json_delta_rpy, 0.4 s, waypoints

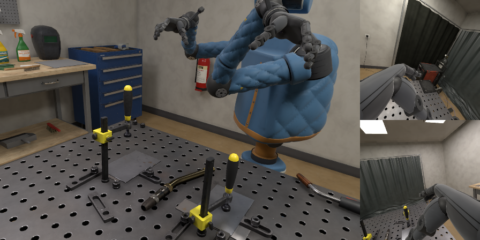R 488 -36 420, 9 80 -59, 94 12 31, 96, tips 17 -13 122, 29 106 123, 6 107 125, -18 107 121. L 341 502 445, 62 56 -55, 67 -75 0, 96, tips 17 13 122, 29 -106 123, 6 -107 125, -18 -107 121. Camera 671 1036 494, -20 -91 -37, -98 19 6

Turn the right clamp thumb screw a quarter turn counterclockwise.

{"right": {"position": {"x": -0.5, "y": 0.2, "z": 1.6}, "rotation": {"roll": 0.1, "pitch": -0.2, "yaw": 0.0}}, "left": {"position": {"x": 8.1, "y": 0.9, "z": -1.8}, "rotation": {"roll": 1.3, "pitch": -2.7, "yaw": -2.5}, "ring": {"ring_x": 0.0, "ring_y": 2.0, "ring_z": 0.0}}}
